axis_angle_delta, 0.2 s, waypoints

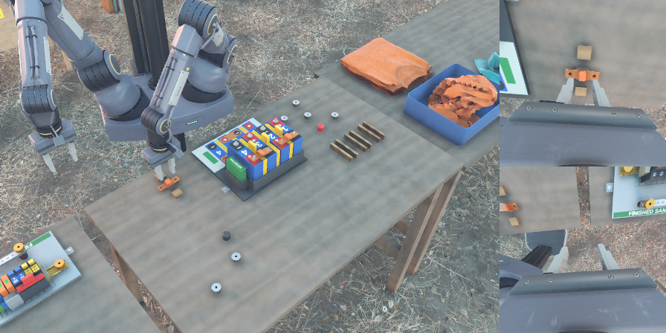R 371 -366 216, 1 0 -100, 34 -94 0, 57. L 372 -84 65, -1 1 -100, 34 -94 -1, 35. Base. Camera 1471 -210 1213, -65 24 -72, 35 94 0

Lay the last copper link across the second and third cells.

right position: 0.0 0.0 0.0
left position: 0.0 0.0 -1.0; rotation: -0.29 -0.96 0.00 0.4
base: 0.0 0.0 0.0
